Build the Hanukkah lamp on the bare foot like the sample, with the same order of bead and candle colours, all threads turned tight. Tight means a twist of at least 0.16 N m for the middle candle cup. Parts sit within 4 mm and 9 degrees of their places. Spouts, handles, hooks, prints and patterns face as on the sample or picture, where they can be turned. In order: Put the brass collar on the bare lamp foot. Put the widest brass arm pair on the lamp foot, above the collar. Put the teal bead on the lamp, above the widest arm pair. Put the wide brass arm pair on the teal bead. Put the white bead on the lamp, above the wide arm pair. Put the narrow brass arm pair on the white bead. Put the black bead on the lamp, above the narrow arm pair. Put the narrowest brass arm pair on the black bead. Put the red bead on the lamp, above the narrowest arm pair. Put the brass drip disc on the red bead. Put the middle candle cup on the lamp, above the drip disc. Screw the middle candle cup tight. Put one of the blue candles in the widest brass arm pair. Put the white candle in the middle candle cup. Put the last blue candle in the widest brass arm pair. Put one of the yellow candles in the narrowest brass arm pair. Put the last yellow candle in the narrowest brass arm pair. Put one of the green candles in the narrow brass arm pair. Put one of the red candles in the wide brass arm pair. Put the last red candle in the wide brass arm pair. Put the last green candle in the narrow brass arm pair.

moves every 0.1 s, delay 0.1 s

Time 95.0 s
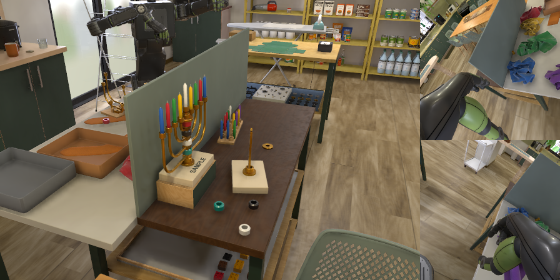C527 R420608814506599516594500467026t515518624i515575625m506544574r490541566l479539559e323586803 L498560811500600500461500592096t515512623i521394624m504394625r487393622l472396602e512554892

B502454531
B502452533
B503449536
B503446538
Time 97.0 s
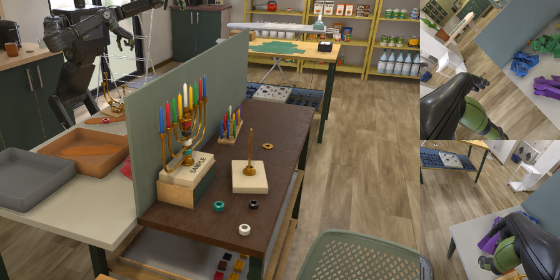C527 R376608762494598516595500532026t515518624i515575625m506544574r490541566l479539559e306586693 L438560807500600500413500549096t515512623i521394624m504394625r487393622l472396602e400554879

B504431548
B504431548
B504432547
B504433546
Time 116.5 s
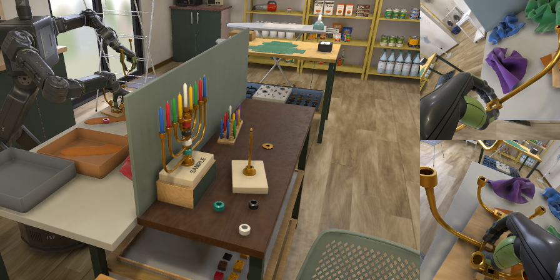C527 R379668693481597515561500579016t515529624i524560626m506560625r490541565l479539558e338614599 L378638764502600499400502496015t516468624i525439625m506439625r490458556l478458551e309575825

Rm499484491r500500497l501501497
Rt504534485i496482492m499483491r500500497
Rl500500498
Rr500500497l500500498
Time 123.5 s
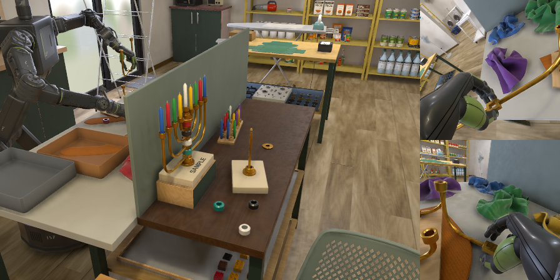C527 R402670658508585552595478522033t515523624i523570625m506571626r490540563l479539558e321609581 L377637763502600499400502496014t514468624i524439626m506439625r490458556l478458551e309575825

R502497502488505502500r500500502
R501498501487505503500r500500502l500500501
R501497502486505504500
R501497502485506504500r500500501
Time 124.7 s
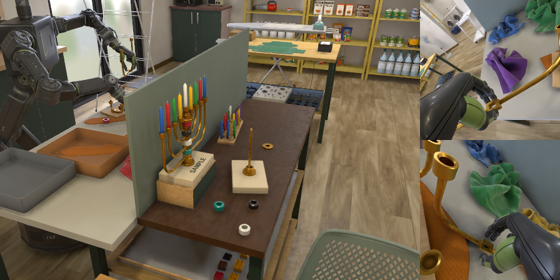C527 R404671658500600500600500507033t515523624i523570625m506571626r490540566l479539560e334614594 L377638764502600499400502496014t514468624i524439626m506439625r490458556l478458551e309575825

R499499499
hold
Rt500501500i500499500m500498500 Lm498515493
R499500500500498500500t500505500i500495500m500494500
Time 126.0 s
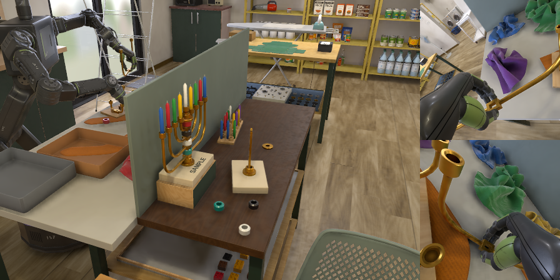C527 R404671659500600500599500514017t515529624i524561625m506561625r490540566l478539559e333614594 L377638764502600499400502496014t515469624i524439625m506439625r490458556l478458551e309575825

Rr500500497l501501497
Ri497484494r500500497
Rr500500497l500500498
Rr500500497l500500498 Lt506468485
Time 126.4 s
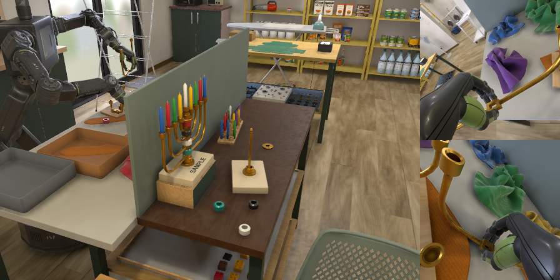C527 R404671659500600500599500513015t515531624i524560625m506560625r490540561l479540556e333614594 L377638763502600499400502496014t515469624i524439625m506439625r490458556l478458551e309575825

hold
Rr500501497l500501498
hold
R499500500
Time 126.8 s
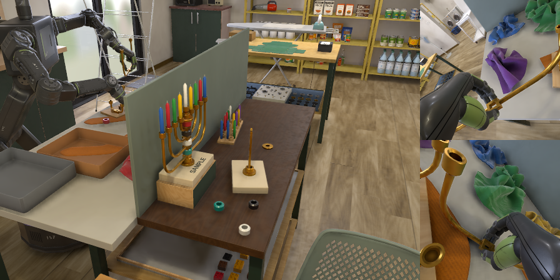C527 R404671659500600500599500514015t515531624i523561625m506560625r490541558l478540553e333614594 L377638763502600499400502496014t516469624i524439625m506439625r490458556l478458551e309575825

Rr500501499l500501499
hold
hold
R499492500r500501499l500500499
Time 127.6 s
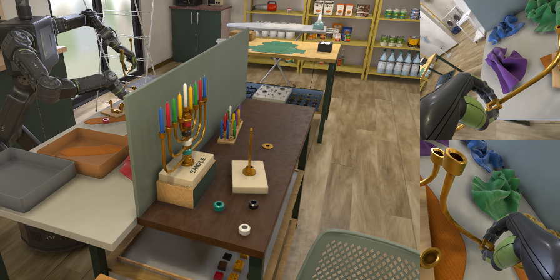C527 R404665659500600500599500513015t515531624i523561625m506560625r490543556l478542551e334612593 L378638763502600499400502496014t516469624i524439625m506439625r490458556l478458551e309575825

R492459504500501500500
R490453506
R488449507500502500500
R487447507
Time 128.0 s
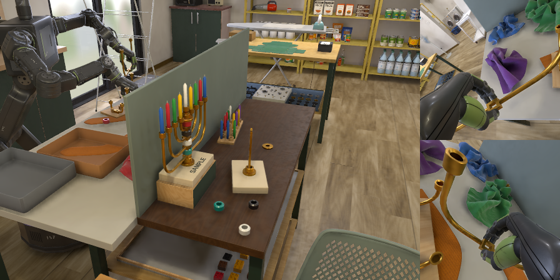C527 R400644661500600501599500512015t515531624i523561625m506560625r490543556l478542551e337604591 L377638763502600499400502496014t516469624i524439625m506439625r490458556l478458551e309575825

R487447508500501500500
R487447508500501500500
R487447508500502500500
R487446508
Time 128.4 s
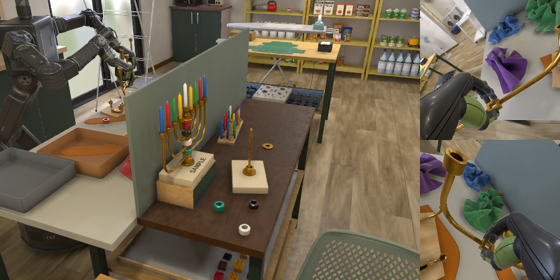C527 R395625664501600501599499510015t515531624i523561625m506560625r490543556l478542551e340598592 L377638763502600499400502496014t516469624i524439625m506439625r490458556l478458551e309575825

R487448507499501501500
R487448507499501501500
R488451507500502500500e512466510
R489457506e507460504
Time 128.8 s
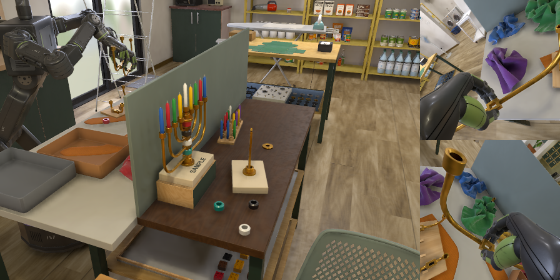C527 R389600668500600500600500507015t515531624i523561625m506560625r490543556l478542551e348584598 L378638764502600499400502496014t516469624i524439625m506439625r490458556l478458551e309575825

R490464505500501500500e502460503
R492473503e500470502
R495481502e498478500
R497489501e498487499
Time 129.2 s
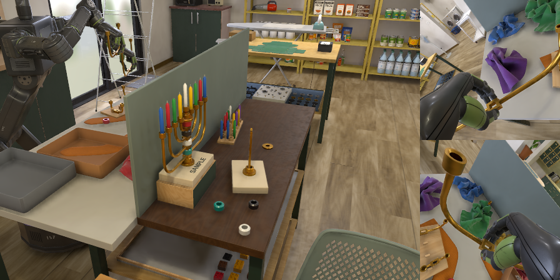C527 R386589670500600500600500507015t515531624i523561625m506560625r490543556l478542551e348572598 L377638764502600499400502496014t516469624i524439625m506439625r490458556l478458551e309575825

hold
hold
hold
hold
B500503498
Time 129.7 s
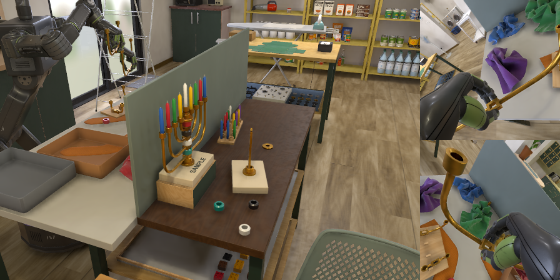C527 R386588670500600500600500507015t515531624i523561625m506560625r490543556l478542551e348569598 L378638764502600499400502496014t516469624i524439625m506439625r490458556l478458551e309575825

B501507496
B501510494
B501513493
B502517491
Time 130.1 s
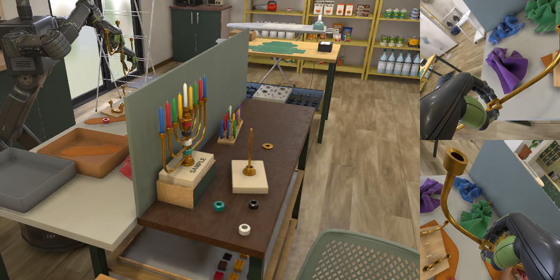C527 R386588672500600500600500505015t515531624i523561625m506560625r490543556l478542551e346569601 L379637765502600499400502497014t516469624i524439625m506439625r490458556l478458551e311575829

B502521489
B502524487
B503527485
B503530484
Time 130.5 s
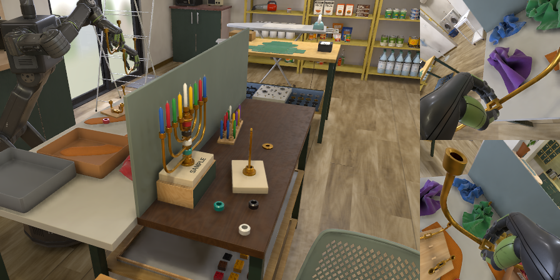C527 R385588677500600500600500502015t515531624i523561625m506560625r490543556l478542551e344569606 L381637771502600499400502500014t516469624i524439625m506439625r490458556l478458551e314575835

B503534482
B504537480
B505539478
R499498501500501500500 B505542477
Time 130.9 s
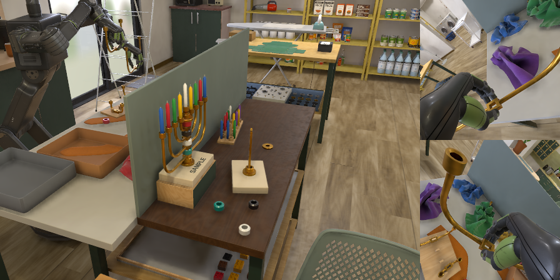C527 R384588685500600500600500496015t515531624i523561625m506560625r490543556l478542551e339569617 L385637779502600499400502506014t516469624i524439625m506439625r490458556l478458551e322575846

B505545476
B505548474
B506550473
B506552472
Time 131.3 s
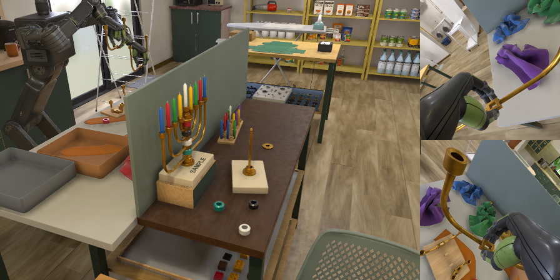C527 R383588698500600500599500487015t515531624i523561625m506560625r490543556l478542551e332569635 L392637792502600499401502515014t516469624i524439625m506439625r490458556l478458551e337575866

B506554471
B507557469
Rt503533485 B507559468
B507560467
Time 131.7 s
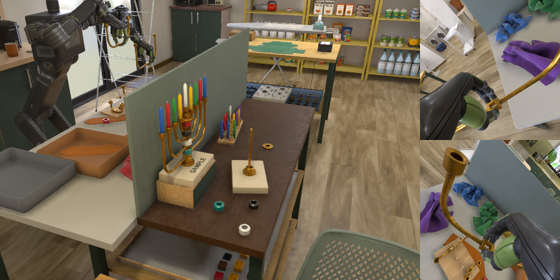C527 R383588710500600500598500479015t515531624i523561625m506560625r490543556l478542551e328569649 L400637803502600499403502523014t516469624i524439625m506439625r490458556l478458551e349575879

B507562466
B508564465
B508565465
B508565465
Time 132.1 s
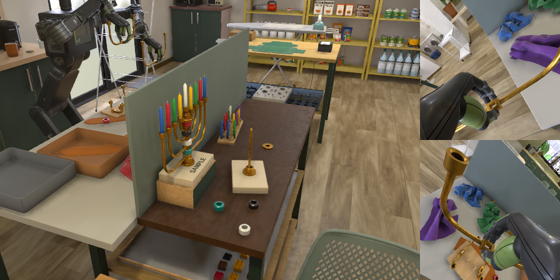C527 R385588728500600500595500468015t515531624i523561625m506560625r490543556l478542551e323569676 L413637818501600498406502534014t516469624i524439625m506439625r490458556l478458551e373575901

B508566464
B509567462
B509568463
B508569463
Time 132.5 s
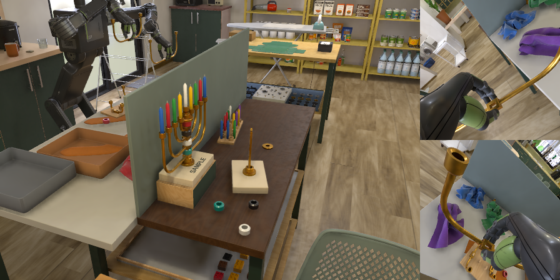C527 R389588742500600500591500458015t515531624i523561625m506561625r490543556l478542551e322569694 L425637829501600498410502543014t516469624i524439625m506439625r490458556l478458551e390575914

B508568463
B509568462
B509568463
B508569462
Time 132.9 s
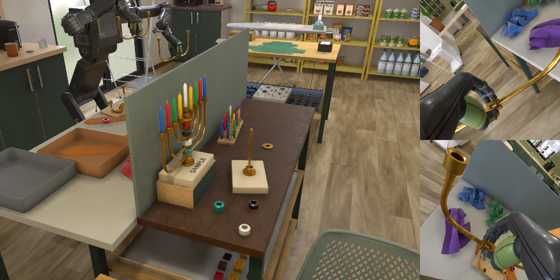C527 R395588758500600500586500449015t515531624i523561625m506561625r490543556l478542551e323569718 L440637841501600498415502553014t516469624i524439625m506439625r490458556l478458551e415575928

Lt504468486m499515492 B508568463
B508568463
B508567464
B508566464
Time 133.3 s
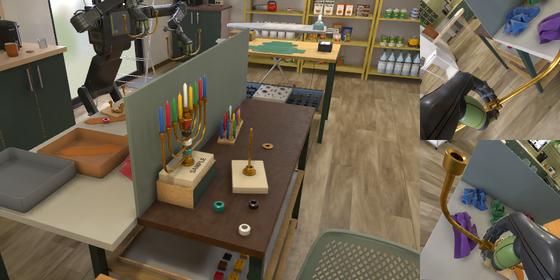C527 R403588776500600500579500438015t515531624i523561625m506561625r490543556l478542551e327569747 L459638851501600498422502563014t516469624i524439625m506439625r490458556l478458551e448575943

B508565465
B508563465
R499499500 B508561466
B507559467
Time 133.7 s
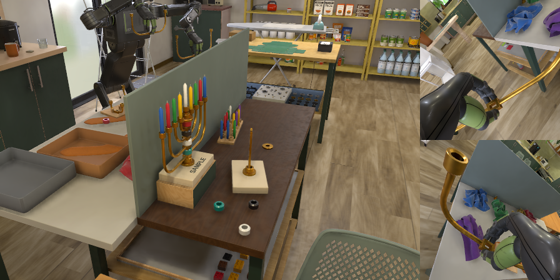C527 R411588787500600500572500431015t515531624i523561625m506561625r490543556l478542551e332569764 L473638858500600498429502570014t516469624i524439625m506439625r490458556l478458551e468575949

B507558469
B507556470
B506554471
B506552472
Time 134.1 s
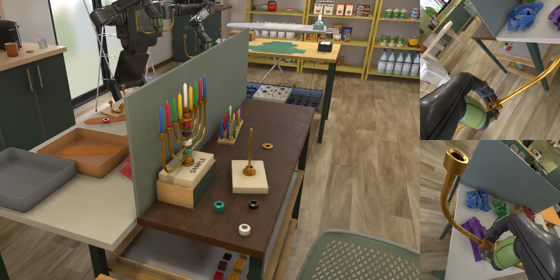C527 R420588798500600500566500425015t515531624i523561625m506561625r490543556l478542551e339569783 L488638862500600498435502576014t516469624i524439625m506439625r490458556l478458551e493575954

B506550473
B505547474
B505544476
Rt503532486 B505542477
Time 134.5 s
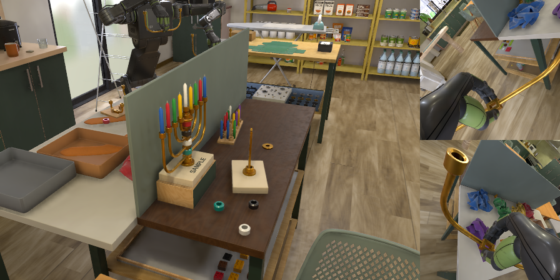C527 R428588807500600500559500420015t515531624i523561625m506561625r490543556l478542551e346569798 L502638866500600498442502581014t516469624i524439625m506439625r490458556l478458551e513575956

B504539478
B503535480
B503533483
B503530484
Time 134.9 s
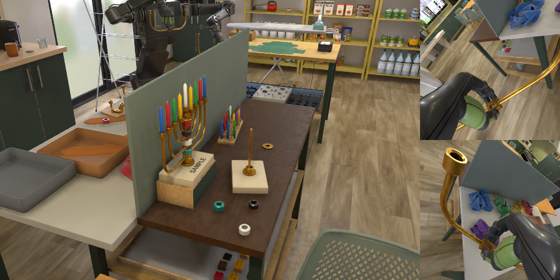C527 R435588814500600500554500416015t515531624i523561625m506560625r490543556l478542551e353569810 L512638867500600498447502585014t515469624i524439625m506439625r490458556l478458551e530575957

B503526486
B503522487
B502520489
B501517491
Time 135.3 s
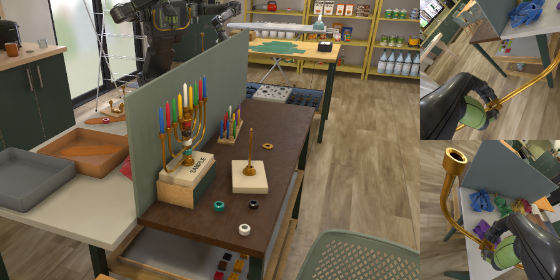C527 R440588818500600500550500414015t515531624i523561625m506560625r490543556l478542551e359569820 L520638868500600498451502587014t515469624i524439625m506439625r490458556l478458551e544575957

B501513493
B501509495
B501506497
hold
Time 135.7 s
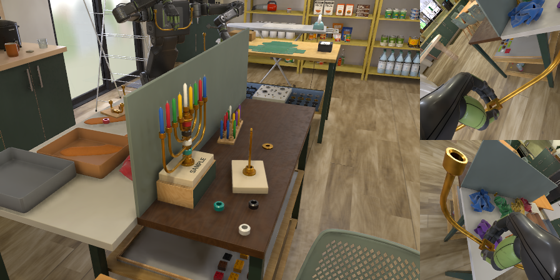C527 R442588820500600500549500413015t515531624i523561625m506560625r490543556l478542551e361569823 L523638868500600498452502588014t515469624i524439625m506439625r490458556l478458551e548575957

hold
hold
hold
hold
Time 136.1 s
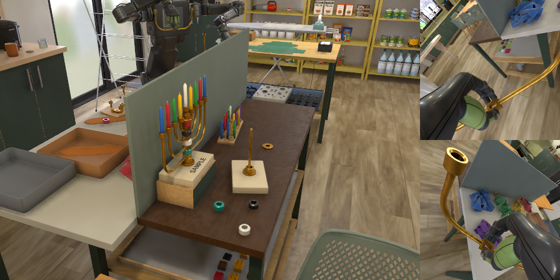C527 R442588819500600500549500413015t515531624i523561625m506560625r490543556l478542551e361569823 L522638868500600498452502588014t515469624i524439625m506439625r490458556l478458551e548575957

hold
hold
hold
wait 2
B502503499
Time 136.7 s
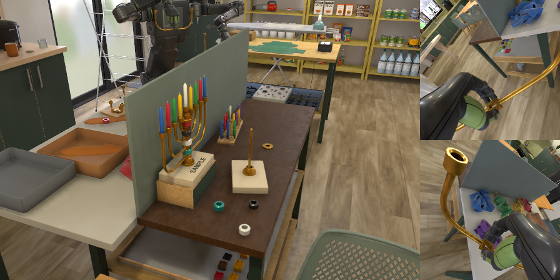C527 R442588819500600500549500413015t515531624i523561625m506560625r490543556l478542551e361569823 L523638868500600498452502588014t515469624i524439625m506439625r490458556l478458551e548575957

B504506497
B505510496
B507513495
B509516493
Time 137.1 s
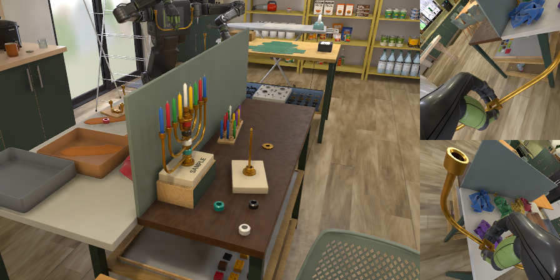C527 R444588819501600500548500412015t515531624i523561625m506560625r490543556l478542551e364569823 L525637867500600498453502588014t515469624i524439625m506439625r490458556l478458551e553575955

B511519491
B513523490
B515526489
B517529488
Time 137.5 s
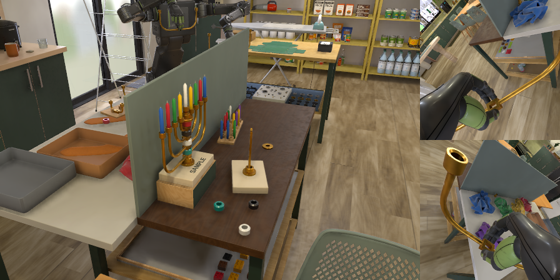C527 R451588819501600500546500411015t515531624i523561625m506560625r490543556l478542551e372569825 L533637865500600498456502590014t515469624i524439625m506439625r490458556l478458551e564575952

B519532487
B520535485
B522537484
B524540483
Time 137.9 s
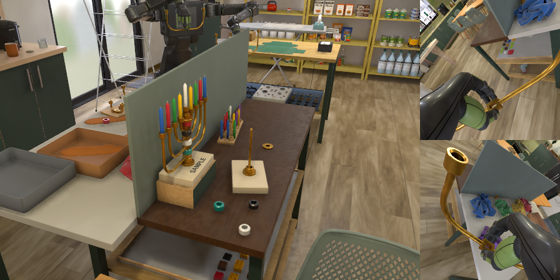C527 R461588818500600500542500409015t515531624i523561625m506560625r490543556l478542551e381569827 L545638861500600498459502591014t515469624i524439625m506439625r490458556l478458551e577575947

Li496520491m499514493 B525542482
B526545481
B528548480
B530551478
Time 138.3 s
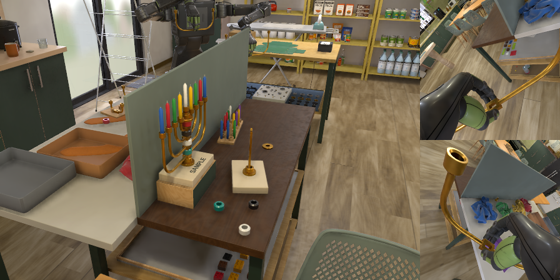C527 R478588815501600500537500407015t515531624i523561625m506560625r490543556l478542551e401569830 L564637853500600498465502593014t515469624i522439625m506439625r490458556l478458551e605575936

Lt505468486i498519492 B531552477
B532553477
B533555477
B534558476
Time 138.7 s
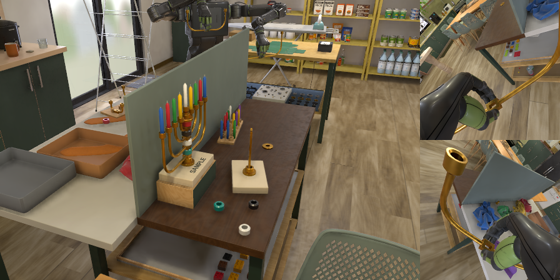C527 R494588812500600500531500405015t515531624i523561625m506560625r490543556l478542551e415569831 L582638844499600498470502595014t516469624i522439625m506439625r490458556l478458551e624575926

B535559475
B536560474
B537562473
B537562473
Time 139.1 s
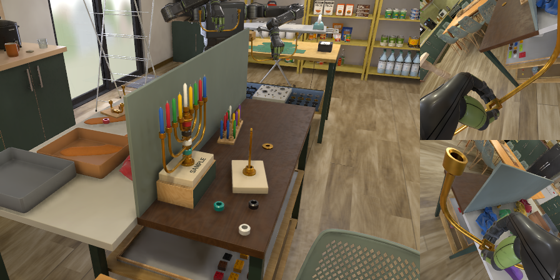C527 R516588806500600500523500403015t515531624i523561625m506560625r490543556l478542551e442569831 L607637830499600498479502598014t516469624i522439625m506439624r490458556l478458551e660575906

B538563473
B539564472
Lt503468486m499513494 B539565472
B539565472
